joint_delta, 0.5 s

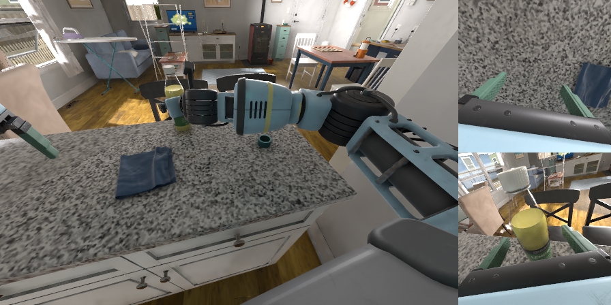R joints 124 22 -91 91 -155 57 -103, 722 -23 1027, 92 23 -32, 25 -97 0, 106. L joints 144 51 -96 90 101 -97 39, 560 319 1029, 10 0 -99, -1 -100 0, 110. Torso joints 347. Camera 213 -26 1253, 69 -23 -69, -32 -95 0

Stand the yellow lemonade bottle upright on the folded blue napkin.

R497461499407514450474484
